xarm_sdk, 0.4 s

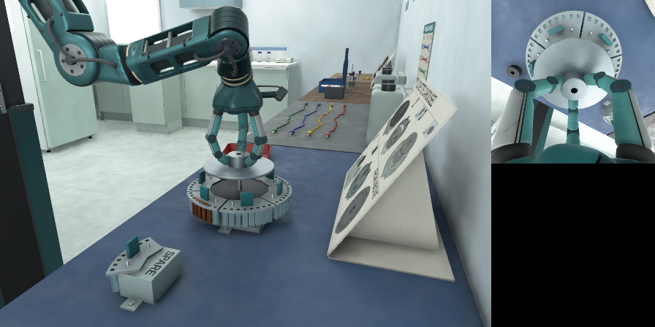R 471 177 129, 0 0 -100, 29 -96 0, 36, tips 0 -25 152, 24 14 152, -23 13 152. Camera 797 -429 350, -43 84 -33, 89 45 0
arm.set_servo_cartesian([471.0, 176.5, 128.9, -179.8, 0.0, 16.8])
arm.set_gripper_position(208)
arm.move_thumb(0.0, -24.8, 151.7)
arm.move_index(24.1, 13.9, 152.2)
arm.move_middle(-23.1, 13.3, 152.0)

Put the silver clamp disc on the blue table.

arm.set_servo_cartesian([504.4, 124.0, 170.4, -179.8, -0.1, 4.4])
arm.set_gripper_position(120)
arm.move_thumb(0.0, 1.7, 137.2)
arm.move_index(-12.9, -7.1, 127.2)
arm.move_middle(12.0, -6.7, 128.0)
